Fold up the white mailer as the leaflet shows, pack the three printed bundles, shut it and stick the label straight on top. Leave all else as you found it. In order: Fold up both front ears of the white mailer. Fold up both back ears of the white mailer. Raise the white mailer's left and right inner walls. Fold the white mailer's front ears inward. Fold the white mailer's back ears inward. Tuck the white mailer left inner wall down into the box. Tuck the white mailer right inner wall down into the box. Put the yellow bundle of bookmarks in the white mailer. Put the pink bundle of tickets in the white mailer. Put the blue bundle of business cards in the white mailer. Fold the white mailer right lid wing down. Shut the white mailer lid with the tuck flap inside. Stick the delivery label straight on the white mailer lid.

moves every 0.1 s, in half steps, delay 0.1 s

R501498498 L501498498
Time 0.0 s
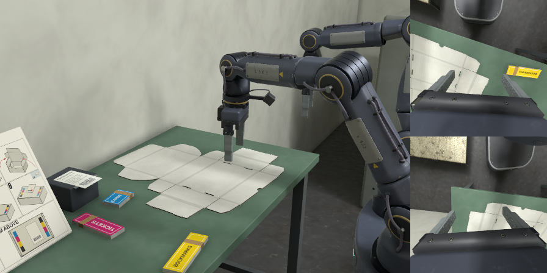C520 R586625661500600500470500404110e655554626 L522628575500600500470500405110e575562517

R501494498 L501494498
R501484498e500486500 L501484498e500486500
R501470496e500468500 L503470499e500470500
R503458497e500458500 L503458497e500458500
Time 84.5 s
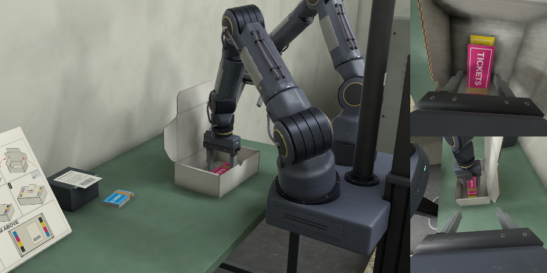C520 R538626683462574444417500556080e594533664 L516667634500600500417500555071e527544590

L499406491e514446448
L493400480e510446437
L482424458
L468458429
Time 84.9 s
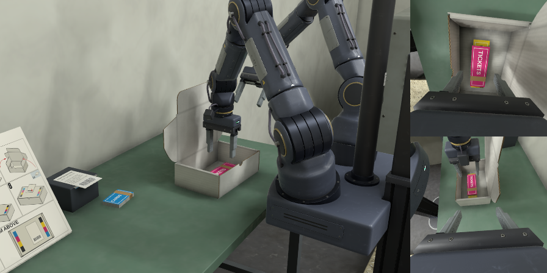C520 R538626683462574444417500556080e593533664 L514649630500600500417500555071e530533577

L459482408
L458488399
L461486398502486501500
L460482389504460501500
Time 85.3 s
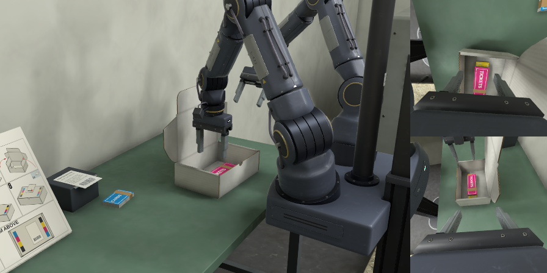C520 R538626683463574444417500556080e593533664 L506645609500600501415499552071e526527561

L447484395506438502500
L424490405506426502500
L404498427506422502500
L387504442506418502500e475512499
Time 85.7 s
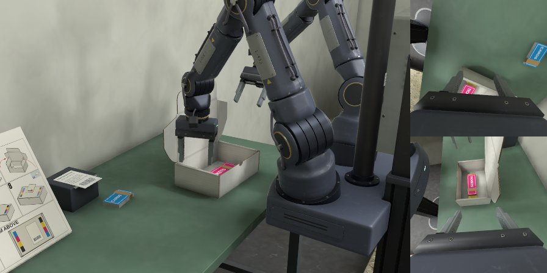C520 R538626683462574444417500556080e593533664 L490643590497600504400497503071e525524549

L383508458506418502500e467520519
L383506470506420502500e461526527
L379504490507418503500e458534541
L384502520507420503500
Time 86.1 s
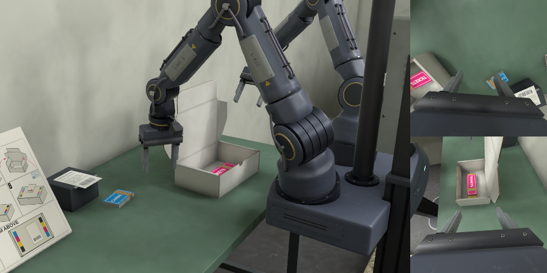C520 R538626683462574444417500556080e593533664 L465645583493600506416497445071e517530554

L386506543507420503500
L387512556507420503500
L410540548505438504500
L445580530503462503500
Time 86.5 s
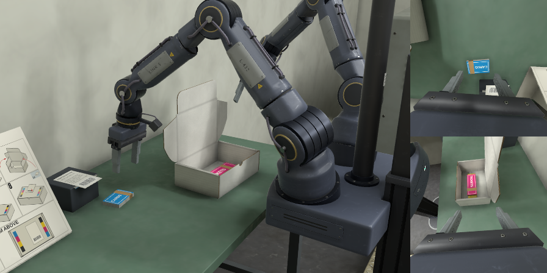C520 R538626683462574444417500556080e594533664 L442649593488599505457499410071e508543569

L477584510502484501500
L495544502
hold
hold
